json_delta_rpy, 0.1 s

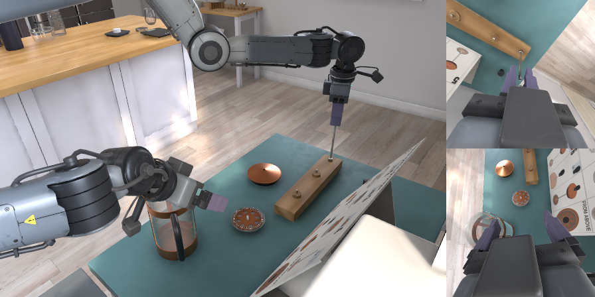R 276 56 214, 19 68 -71, 97 -26 0, 94. L 488 526 176, -1 0 -100, -1 100 0, 20. Base. Camera 528 -390 636, -34 77 -53, 93 37 -6

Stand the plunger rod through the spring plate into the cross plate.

{"left": {"position": {"x": 0.0, "y": -0.1, "z": -10.0}, "rotation": {"roll": 0.1, "pitch": -0.2, "yaw": 0.0}}}
